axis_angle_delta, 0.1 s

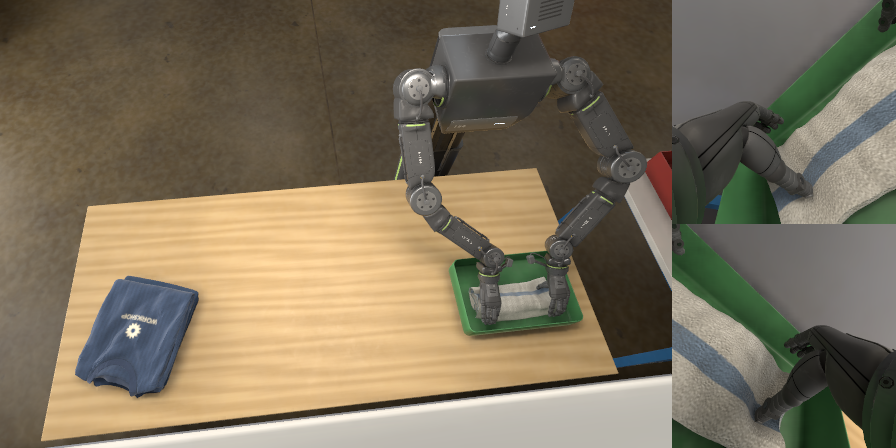R 571 47 44, 21 0 -98, 98 1 21, 81, tips 13 -12 103, 18 89 104, 3 89 105, -11 90 102, -23 87 86. L 566 248 44, 21 0 -98, -98 -1 -21, 81, tips 13 11 103, 18 -89 104, 3 -90 105, -11 -90 102, -23 -85 87. Base. Camera 833 -502 1320, -44 5 -90, 10 100 1

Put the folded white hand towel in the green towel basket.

right position: 0.2 0.2 0.3; rotation: 0.00 -1.00 0.00 2.6; thumb: 0.0 0.0 0.1; index: 0.0 0.1 0.0; middle: 0.0 0.0 0.0; little: 0.0 0.0 0.0
left position: 0.2 -0.2 0.3; rotation: 0.00 -1.00 0.00 2.6; index: 0.0 0.0 0.0; middle: 0.0 -0.1 0.0; ring: 0.0 0.0 0.0; little: -0.1 -0.2 -0.1
base: 0.0 0.0 0.0
